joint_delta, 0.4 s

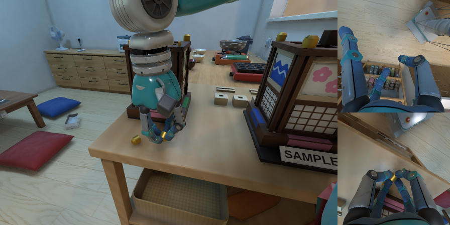R joints 77 57 -85 126 81 -81 68, 336 -207 43, -5 -9 -99, 95 30 -8, 10, tips 0 -13 122, 13 0 123, 0 11 122, -13 0 123. L joints 111 102 -81 115 -62 103 -51, 338 408 332, 0 0 -100, 0 -100 0, 29, tips 0 22 123, 92 0 112, 0 -21 123, -92 0 112. Torso joints 393. Base. Head -41 30. Camera 146 -59 230, 66 -57 -50, -65 -76 0

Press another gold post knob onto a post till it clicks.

R471541518512496552487490t500512494i482498490m501484490r519498488 L500500500500500500501501t500500500i504500496m500500500r496500496
